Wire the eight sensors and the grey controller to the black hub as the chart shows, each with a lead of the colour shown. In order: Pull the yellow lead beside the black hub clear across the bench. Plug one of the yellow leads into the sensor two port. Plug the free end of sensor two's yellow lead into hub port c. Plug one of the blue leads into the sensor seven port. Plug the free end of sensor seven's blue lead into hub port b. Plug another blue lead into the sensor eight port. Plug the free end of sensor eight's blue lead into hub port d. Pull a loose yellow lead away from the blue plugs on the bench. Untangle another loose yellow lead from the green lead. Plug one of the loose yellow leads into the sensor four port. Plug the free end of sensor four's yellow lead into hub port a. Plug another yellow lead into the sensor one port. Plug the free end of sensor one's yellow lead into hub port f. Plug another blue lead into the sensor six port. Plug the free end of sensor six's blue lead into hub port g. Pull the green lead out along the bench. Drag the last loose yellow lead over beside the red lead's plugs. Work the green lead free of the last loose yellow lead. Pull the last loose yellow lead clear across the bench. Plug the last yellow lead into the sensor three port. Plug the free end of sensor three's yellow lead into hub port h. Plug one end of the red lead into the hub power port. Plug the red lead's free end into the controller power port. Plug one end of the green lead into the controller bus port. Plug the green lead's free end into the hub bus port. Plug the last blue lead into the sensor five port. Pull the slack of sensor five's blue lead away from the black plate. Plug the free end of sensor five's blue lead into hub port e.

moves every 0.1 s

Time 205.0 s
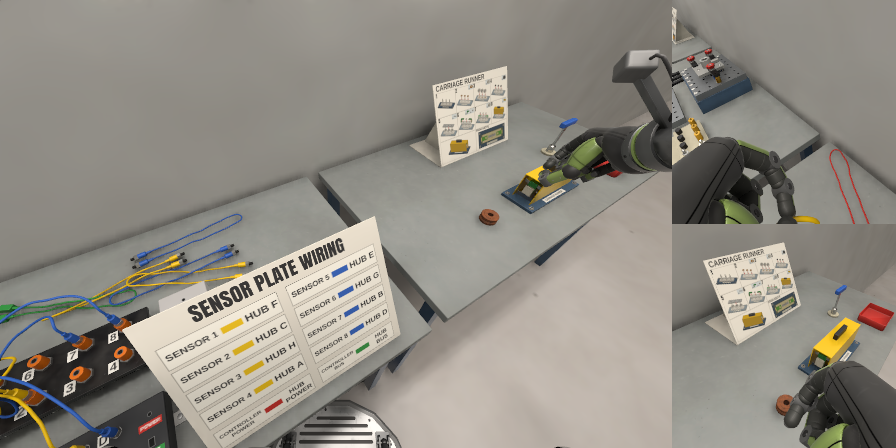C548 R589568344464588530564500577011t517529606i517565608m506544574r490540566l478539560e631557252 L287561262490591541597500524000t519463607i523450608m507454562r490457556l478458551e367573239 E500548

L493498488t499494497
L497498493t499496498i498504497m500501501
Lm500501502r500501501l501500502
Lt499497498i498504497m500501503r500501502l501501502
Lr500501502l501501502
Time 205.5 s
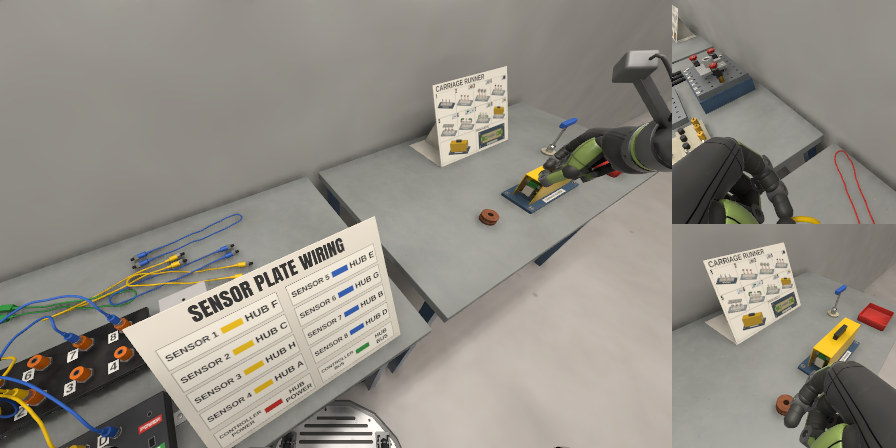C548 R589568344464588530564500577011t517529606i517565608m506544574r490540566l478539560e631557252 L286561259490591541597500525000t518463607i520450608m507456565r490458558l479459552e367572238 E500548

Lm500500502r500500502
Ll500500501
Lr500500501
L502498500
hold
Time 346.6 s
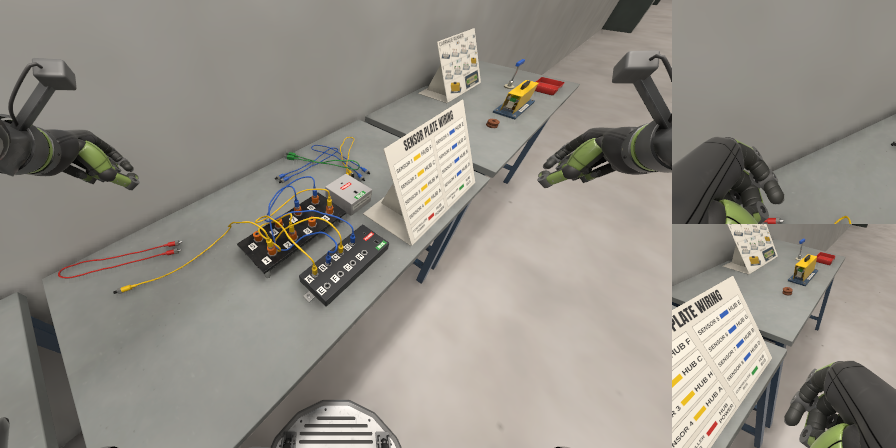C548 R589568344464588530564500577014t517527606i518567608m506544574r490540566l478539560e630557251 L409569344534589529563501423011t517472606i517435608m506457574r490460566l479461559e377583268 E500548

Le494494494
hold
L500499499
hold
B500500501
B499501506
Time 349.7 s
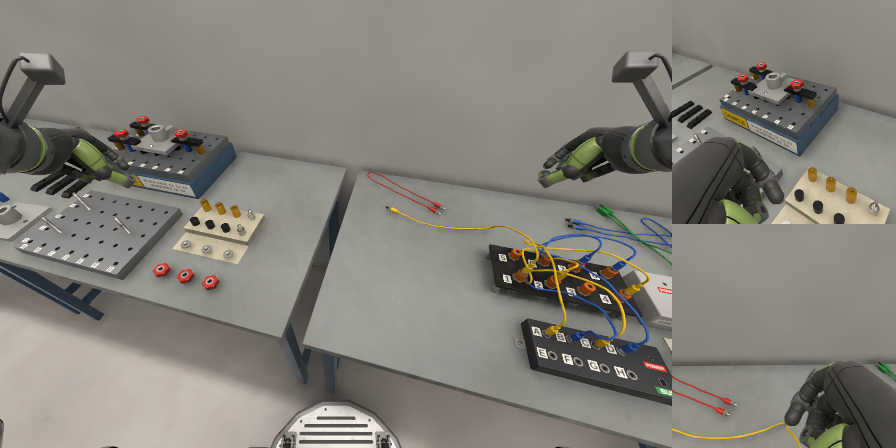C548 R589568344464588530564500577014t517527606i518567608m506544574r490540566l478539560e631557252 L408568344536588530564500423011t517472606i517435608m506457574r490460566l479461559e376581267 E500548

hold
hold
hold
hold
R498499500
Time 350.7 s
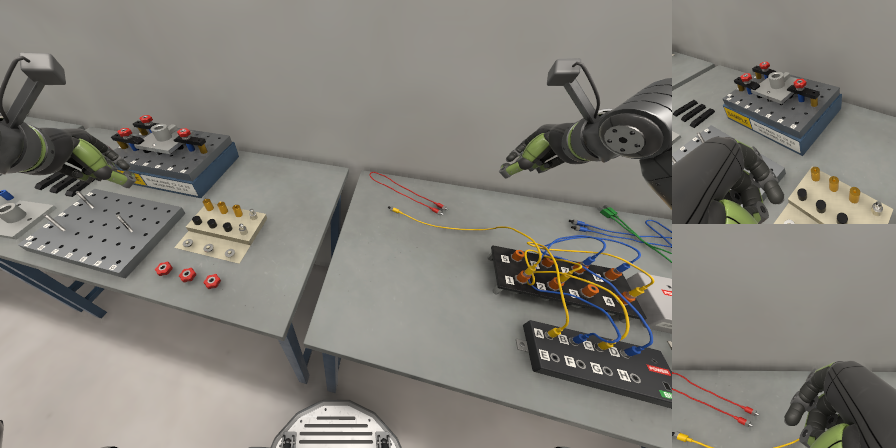C548 R580576359463588529562500579014t517527606i518567608m506544574r490540566l478539560e624566267 L408569344536588530564500423011t517472606i517435608m506457574r490460566l479461559e376581266 E500548

R480528532501498499500
R481531529
R481533529500499500500
R482534530500499500500
R482535530501498500500
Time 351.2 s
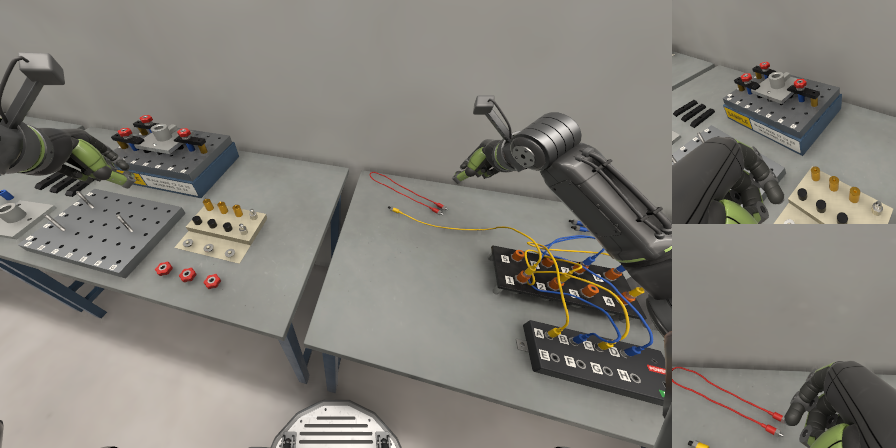C548 R570594376462589527559501580014t517527606i518567608m506544574r490540566l478539560e613577281 L408568344536588530564500423011t517472606i517435608m506457574r490460566l479461559e376581266 E500548

R483536528e480515516
R484537526501499500500e480513515
R485538525
R486540523501499500500
R487541521
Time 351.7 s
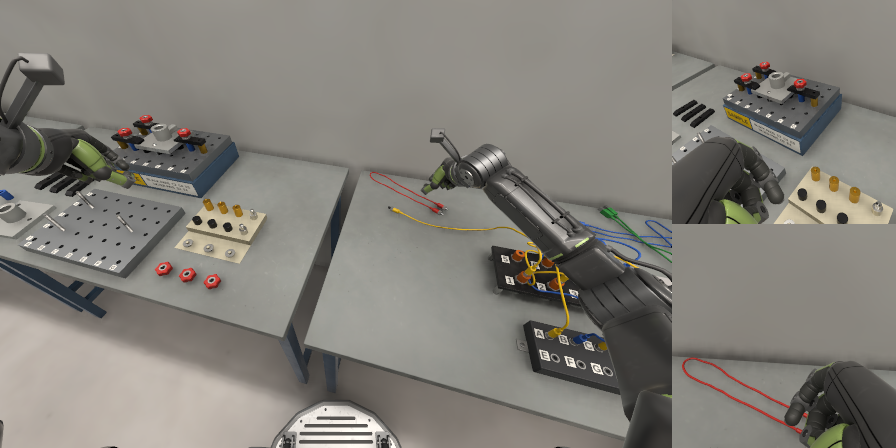C548 R561616391462589526557500582014t517527606i518567608m506544574r490540566l478539560e602585289 L408569344536588530564500423011t517472606i517435608m506457574r490460566l479461559e376581266 E500548

R488542520
R489544518501499500500
R491543515
R494536509
R496526504e488506503
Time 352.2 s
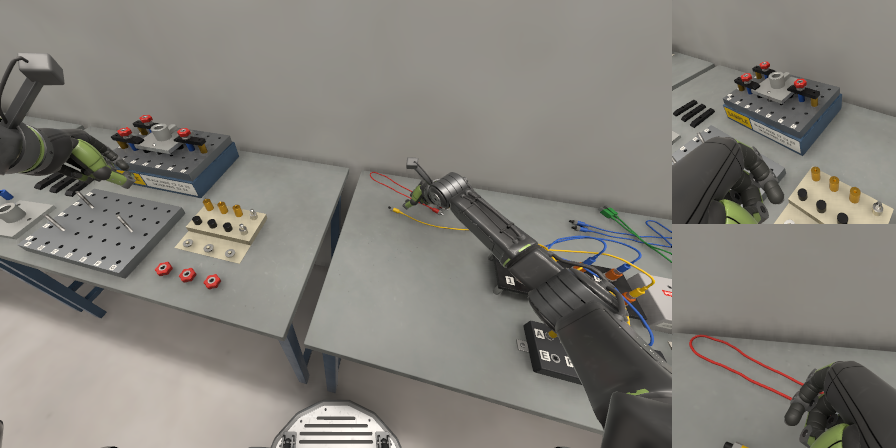C548 R555638398461589526556500583014t517527606i518567608m506544574r490540566l478539560e589592293 L408569344536588530564500423011t517472606i517435608m506457574r490460566l479461559e376581266 E500548

R499513501
R501503499
hold
hold
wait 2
R498506503500501501500
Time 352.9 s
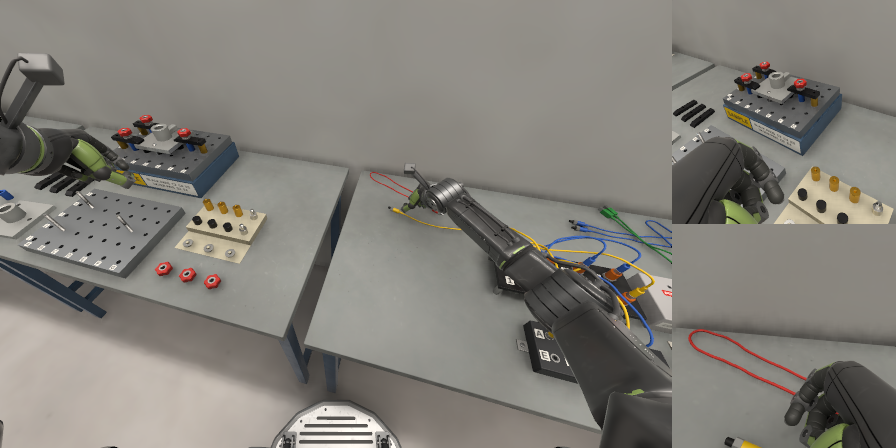C548 R555640399462588527556499583014t517527606i518567608m506544574r490540566l478539560e588593294 L408569344536588530564500423011t517472606i517435608m506457574r490460566l479461559e376581266 E500548

R494515506
R491521508500501500500
R491522508500502500500
R493516506
R496509503
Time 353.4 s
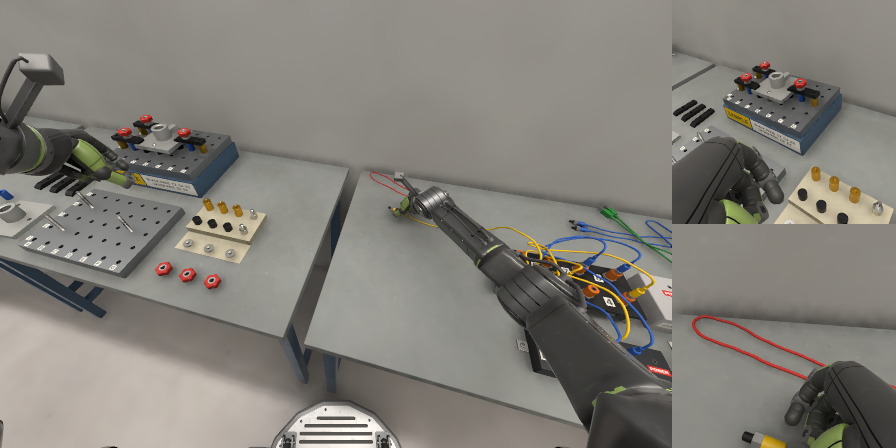C548 R551651403461588527558501581014t517527606i518567608m506544574r490540566l478539560e578595297 L408569344536588530564500423011t517472606i517435608m506457574r490460566l479461559e376581266 E500548

R499504500
hold
hold
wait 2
R501500499
R501502498
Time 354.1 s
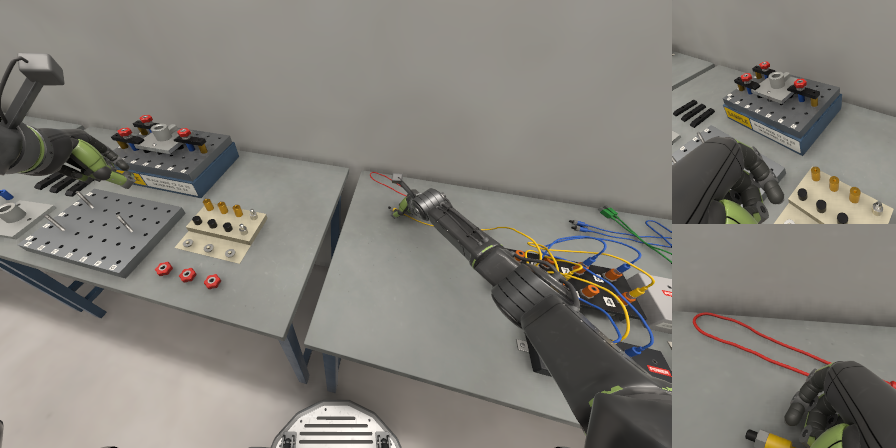C548 R550652403462588527558500581014t517527606i518567608m506544574r490540566l478539560e577595298 L408569344536588530564500423011t517472606i517435608m506457574r490460566l479461559e376581266 E500548

R500504498
R500505499
R501504499
R501504499
R500504499
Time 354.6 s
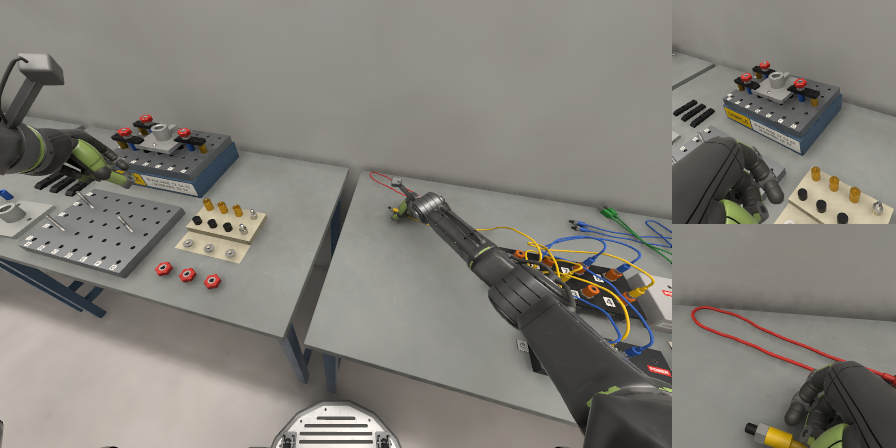C548 R550655403462588527558500581014t517527606i518567608m506544574r490540566l478539560e576596298 L408569344536588530564500423011t517472606i517435608m506457574r490460566l479461559e376581266 E500548

R500504499
R501499499
Rt500500501
hold
hold
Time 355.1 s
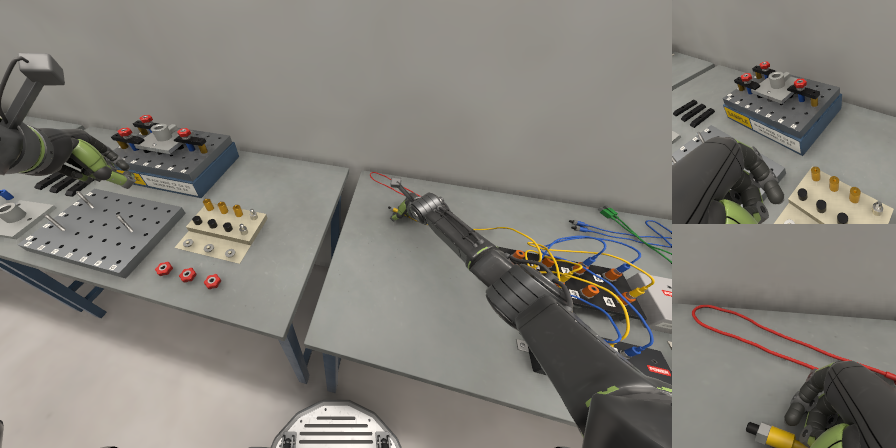C548 R550655403462588527558500581014t518527606i518567607m506544574r490540566l478539560e575596298 L408569344536588530564500423011t517472606i517435608m506457574r490460566l479461559e376581266 E500548

hold
hold
hold
Rt500505500i500495500
hold
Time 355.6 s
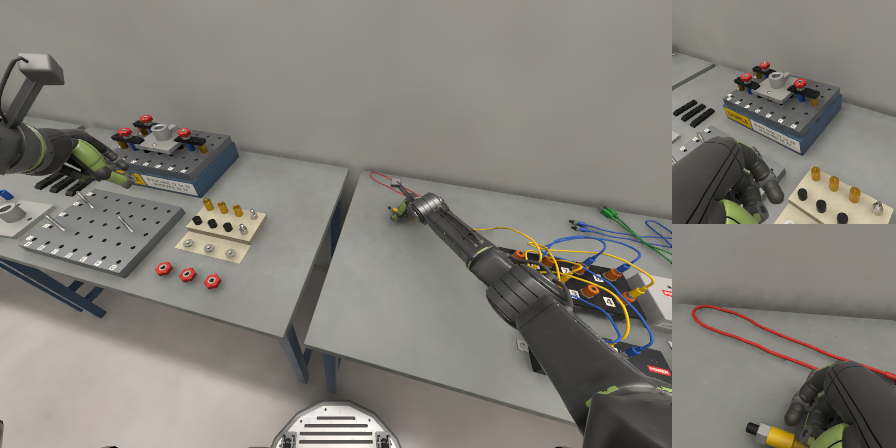C548 R550655403462588527558500581012t518528607i518566608m506544574r490540566l478539560e575596298 L408569344536588530564500423011t517472606i517435608m506457574r490460566l479461559e376581266 E500548

hold
Ri501495500
hold
Rt500502500i501495500
R501500499t499503500i500495500
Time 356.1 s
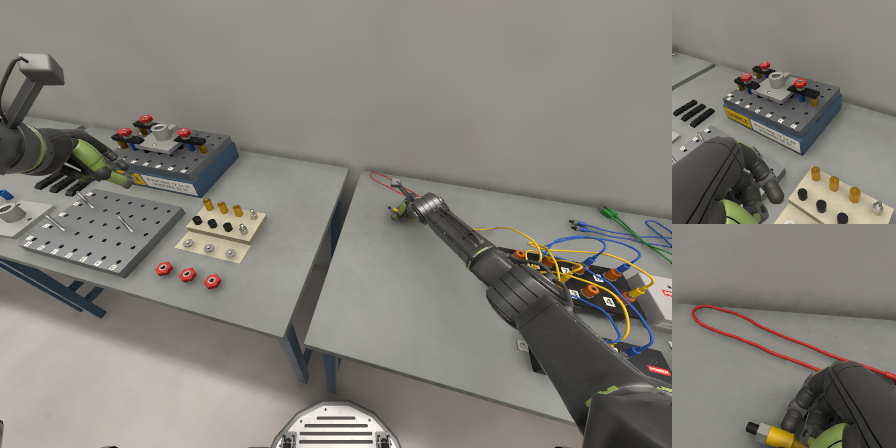C548 R550655403462588527558500581004t518532606i519559608m506544574r490540566l478539560e575596298 L408569344536588530564500423011t517472606i517435608m506457574r490460566l479461559e376581266 E500548

Rt500499500i500499500
Rt500501498i500498498m500500499r500500499l501500499
Rt501504497i501496497m500500497r500500497l501500497
Rt500505497i501495497
Rt500504498m500500497r500500497l501500497
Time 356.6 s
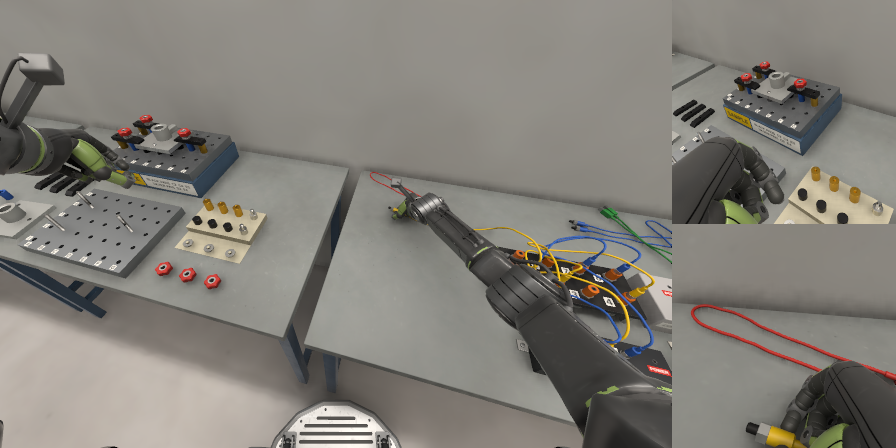C548 R550656403462588527558500581002t518534605i519558607m506544571r490540563l479539557e575596298 L408569344536588530564500423011t517472606i517435608m506457574r490460566l479461559e376581266 E500548

Rt500504499i501495499m500500497r500500497l501500497
Rt500502500i500497500m500500497
Rt500501500m500500497r500501497l500501498
Rt500502499m500500497
Ri501496498l500501499
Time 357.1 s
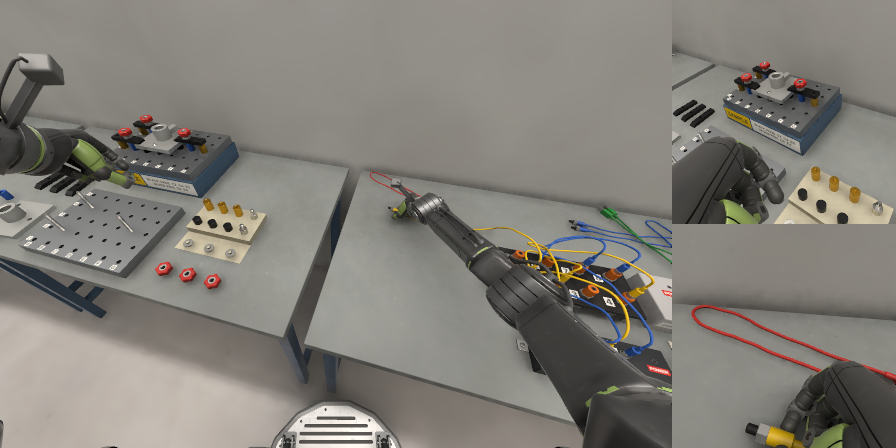C548 R550655403462588527558500581003t518534606i518558608m506544567r490541559l479540554e575596298 L408569344536588530564500423011t517472606i517435608m506457574r490460566l479461559e376581266 E500548

Rt500504498i501495497m500501498r500501498l500501499
Ri501494497m500501498l500501498e495505498
R500499499i501495498m500501498e491509496
Rt500503498i500496498r499501499e488509496
R500499499501499500500r499501499e488509496
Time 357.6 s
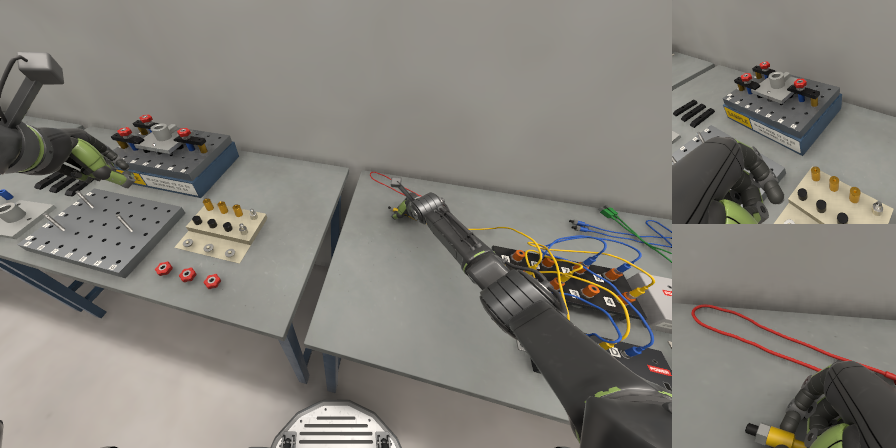C548 R550656403461588527558501581003t518534606i519558608m506545564r490542557l479541552e572599296 L408568344536588530564500423011t517472606i517435608m506457574r490460566l479461559e376581266 E500548

Rt500503499e487508497
Rt500501500i501497499m500499501e487507497
Rm500499502r500500501l500500501e486506498
R501499499r500500502
Rm500500502l500499502
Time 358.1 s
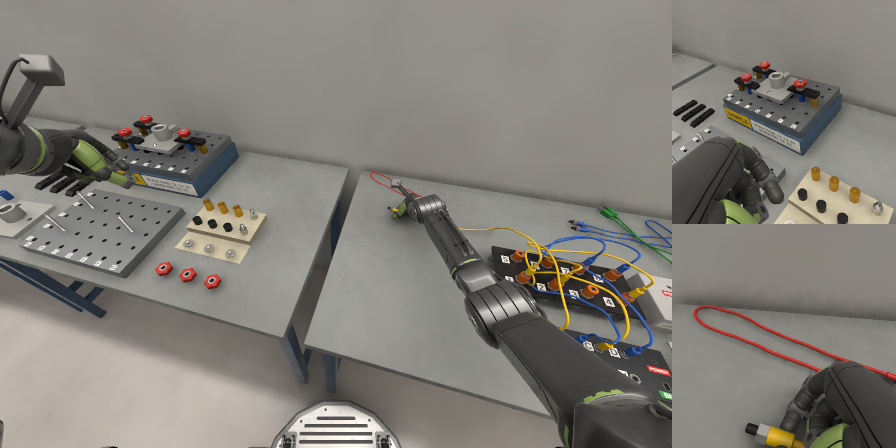C548 R550656403461588527557500582003t518533606i519558608m506544565r490542558l478541552e567603295 L408569344536588530564500423011t517472606i517435608m506457574r490460566l479461559e376581266 E500548

hold
hold
R503484497t500503498i500496498r500499501
R505469494t500505497i500494497r500499500
R509457489t500507496i501492496m500500498r500501498l501501499
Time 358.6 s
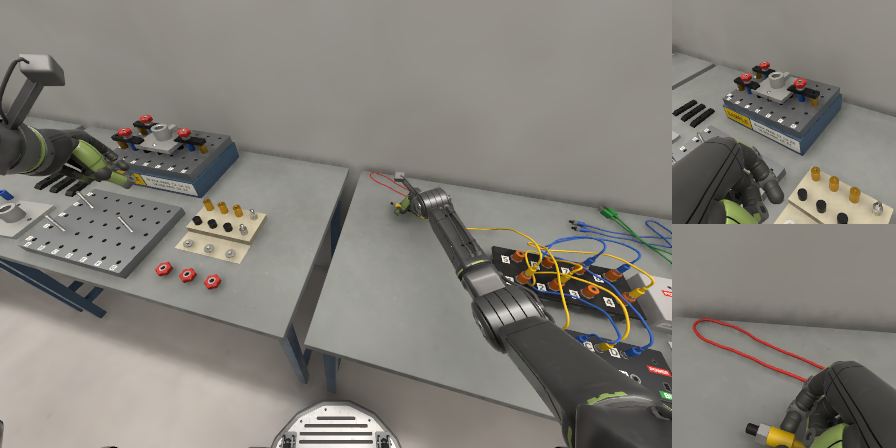C548 R552647401462588527558500582002t518534606i518558608m506544566r490541559l478540554e570604293 L408569344536588530564500423011t517472606i517435608m506457574r490460566l479461559e376581266 E500548

R512452484500498500500t501508496i502491495r500501498l501501498
R515451479500495501500t501509495i502490494m500501497r500501498
R517454475500492502500t501511495i502489494
R520457472499490501500t501512494i502488493r500501499
R521457471499489501500t502514493i503487492l500501499
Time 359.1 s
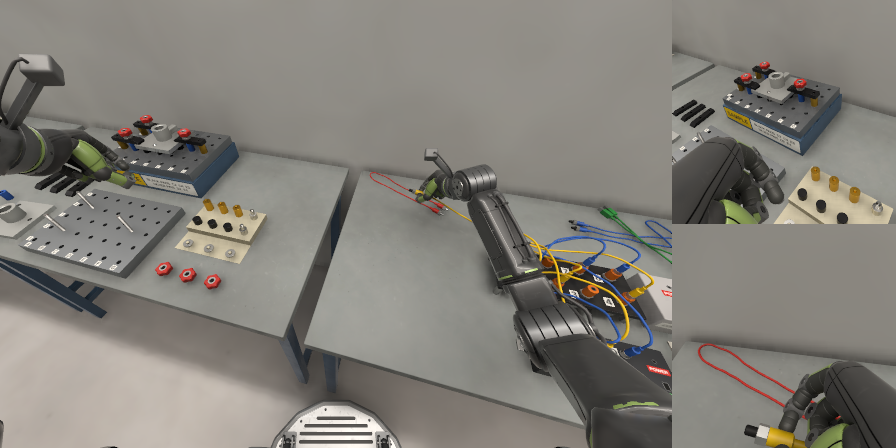C548 R560622389458588523548500588002t517534606i522557607m506545563r490543557l479541552e584604286 L408569344536588530564500423011t517472606i517435608m506457574r490460566l479461559e376581266 E500548

R521458470500489502500
R521460469500488502500t503516492i500486492r500500499
R522462467501488501500i503486492
R523465465502488499500
R525471461504487497500
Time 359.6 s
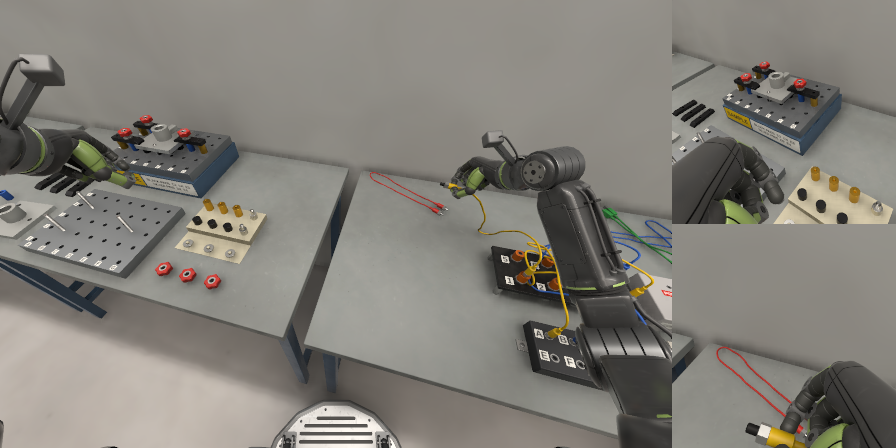C548 R572602372454587516529497596002t517535606i518557608m506545563r490543556l478542551e601599277 L408569344536588530564500423011t517472606i517435608m506457574r490460566l479461559e376581266 E500548

R528479457506487496500
R529487456509487494500
R528493456511487492500
R526497457511489491500
R524498459511490489500e511502450
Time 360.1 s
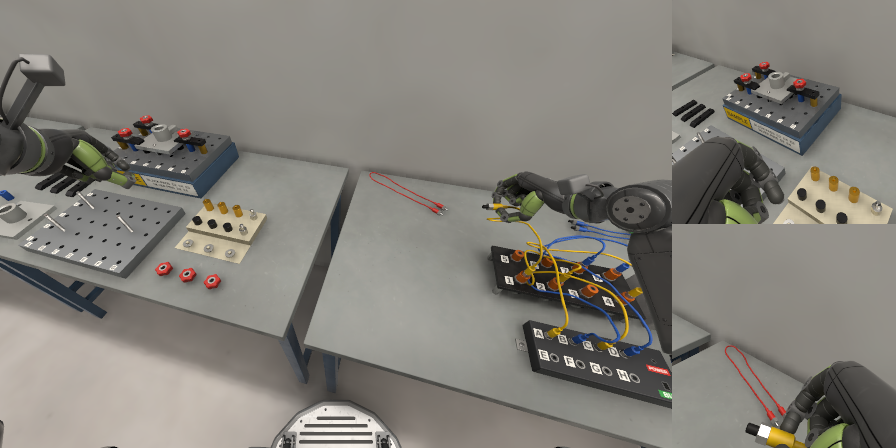C548 R587597349464590523505477597002t517535606i518557608m506545563r490543556l478542551e616596252 L408569344536588530564500423011t517472606i517435608m506457574r490460566l479461559e375581266 E500548

R522499463511490488500
R520499466511491487500
R518499469510493486500
R517500471509494485500
R516500472509494484500
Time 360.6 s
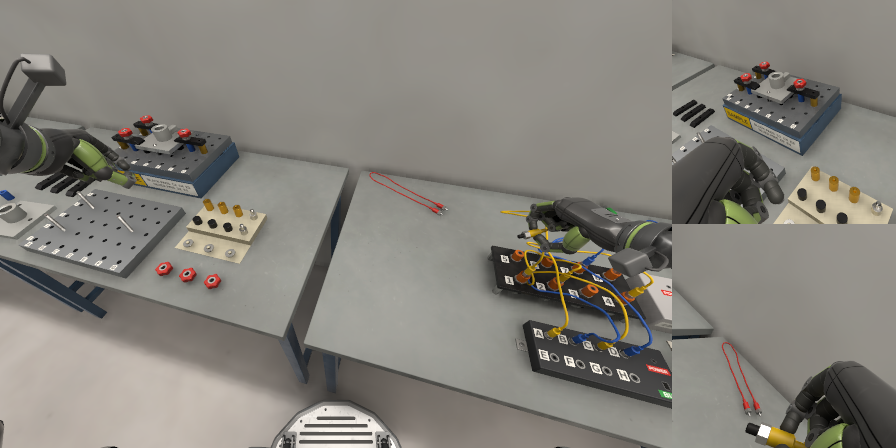C548 R598597332484592536483461591002t517535606i518557608m506545563r490543556l478542551e615600230 L408569344536588530564500423011t517472606i517435608m506457574r490460566l479461559e376581267 E500548

R515500473509494484500
R515500473509494485500
R515500473509494485500
R514502474508494484500
R514504476507494484500
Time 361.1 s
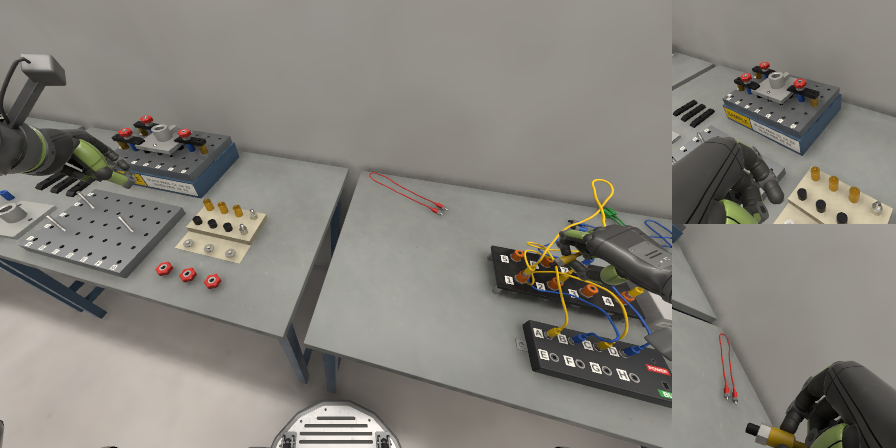C548 R606598318507586550460456581002t517535606i518557608m506545563r490543556l478542551e606605214 L408569344536588530564500423011t517472606i517435608m506457574r490460566l479461559e376581267 E500548

R513505477507494484500t503514493i503487493
R512506478506494484500t502509496i502491496m500500499
R511508480506494483500t501507497i501493497
R511510481505494483500t501507496
R511510481505494483500
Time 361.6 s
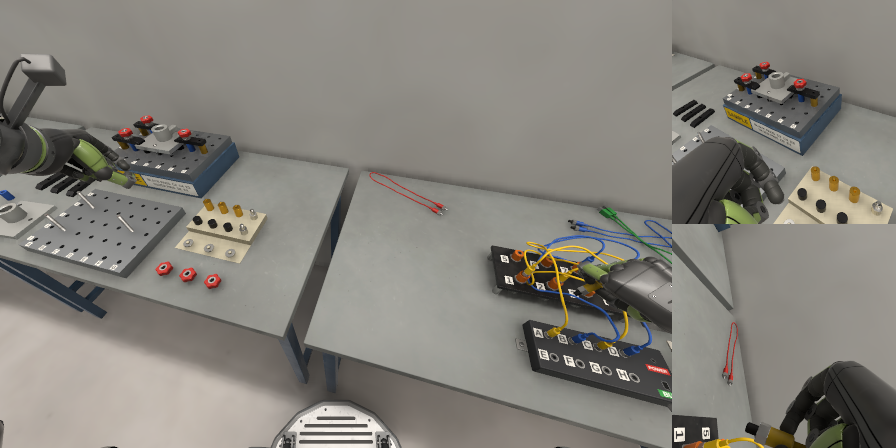C548 R614602307526575561439464570003t518534607i518557608m506545562r490543556l478542551e596608202 L408569344536588530564500423011t517472606i517435608m506457574r490460566l479461559e376581267 E500548

R511510481505494483500
R511511481505494483500
R512511481505494483500
R512511481505494483500
R512511481505494482500
